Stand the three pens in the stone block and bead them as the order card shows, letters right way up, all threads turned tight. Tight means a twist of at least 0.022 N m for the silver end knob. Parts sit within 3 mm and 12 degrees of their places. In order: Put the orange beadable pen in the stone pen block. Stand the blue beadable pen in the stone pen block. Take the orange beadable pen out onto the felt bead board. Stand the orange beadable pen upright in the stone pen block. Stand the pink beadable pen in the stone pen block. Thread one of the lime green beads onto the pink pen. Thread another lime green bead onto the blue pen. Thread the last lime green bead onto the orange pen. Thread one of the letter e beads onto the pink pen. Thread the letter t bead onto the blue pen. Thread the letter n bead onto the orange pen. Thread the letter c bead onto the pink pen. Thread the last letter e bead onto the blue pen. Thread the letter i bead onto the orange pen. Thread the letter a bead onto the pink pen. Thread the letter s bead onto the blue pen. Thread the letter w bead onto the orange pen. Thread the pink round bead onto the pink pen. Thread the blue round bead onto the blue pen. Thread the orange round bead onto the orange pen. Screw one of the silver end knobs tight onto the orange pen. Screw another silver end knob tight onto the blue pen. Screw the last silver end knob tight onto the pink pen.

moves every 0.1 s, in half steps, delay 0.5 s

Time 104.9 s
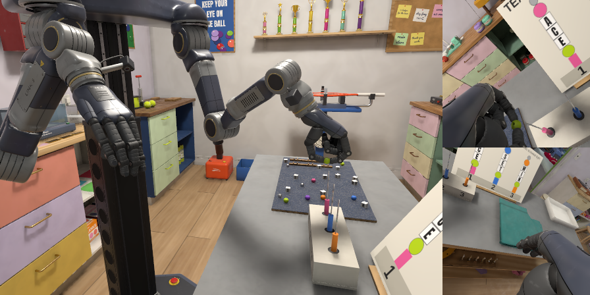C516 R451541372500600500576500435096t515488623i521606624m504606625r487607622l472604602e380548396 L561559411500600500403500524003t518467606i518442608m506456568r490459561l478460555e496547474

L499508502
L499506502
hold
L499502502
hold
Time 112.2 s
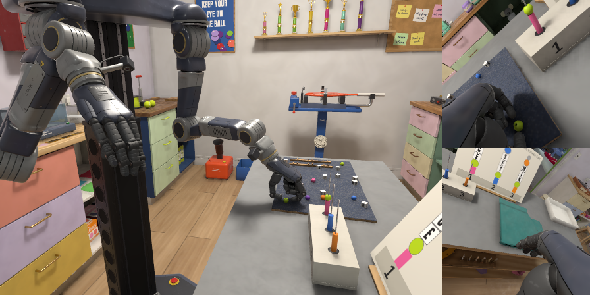C516 R451541372500600500576500435096t515488623i521606624m504606625r487607622l472604602e380548395 L545602446500600500405500530013t518473606i517433608m506457574r490459566l479461560e464556509

Lt500495500
Li501505500
Li500505500
Lt500499500i500505500
Lt500498500i500505500
Lt500500499i500501499
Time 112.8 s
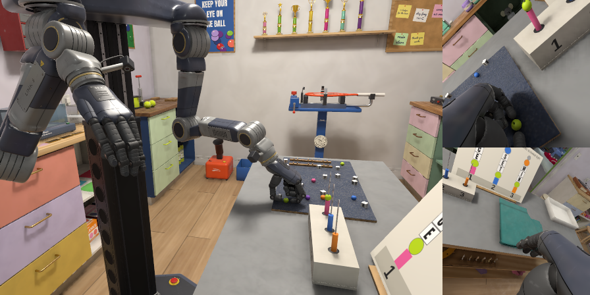C516 R451541372500600500576500435096t515488623i521606624m504606625r487607622l472604602e380548395 L545603446500600500405500530010t518471607i518436608m506457574r490459566l479461560e464556509

Li500501498m500500497r500500498l500500498
Lt500497498i500503498r500500497
L500498500m500500497l501500497
Lm500500497r500500497
Lt500499500l500499498
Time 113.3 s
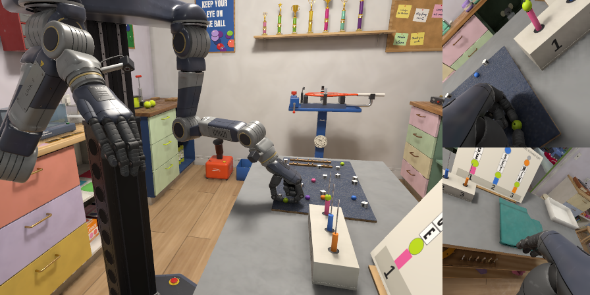C516 R451541372500600500576500435096t515488623i521606624m504606625r487607622l472604602e380548395 L545603446500600500405500530004t517468607i518441609m506457574r490459566l479461560e464556509

Lm500500498
L499496502
L499484502
L499470502
L499450497500498500500
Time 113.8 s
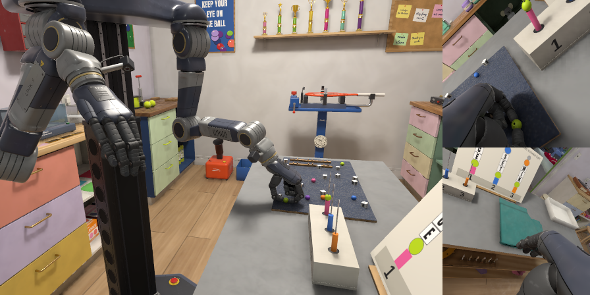C516 R451541372500600500576500435096t515488623i521606624m504606625r487607622l472604602e380548395 L545603446500600500405500530003t518467606i518441608m506456570r490459562l479461556e464556509

L498432490
L496420473500498500500
L495416454
L494418438500498500500
L493422431
